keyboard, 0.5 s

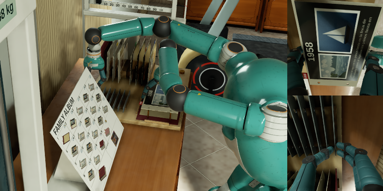R -162 1049 1748, 1 100 -1, -98 2 18, 6, tips 0 -12 145, 12 11 147, -12 11 147. L 133 1036 1652, 0 100 1, 99 1 -16, 126, tips 0 82 141, 12 -82 141, -12 -82 141. Base. Camera 1104, 3 53 85, 100 -5 0

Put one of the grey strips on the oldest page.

R> a1 f10 w1 x6 thumb 0 5 0 index 0 -5 0 middle 0 -6 0 L> f9
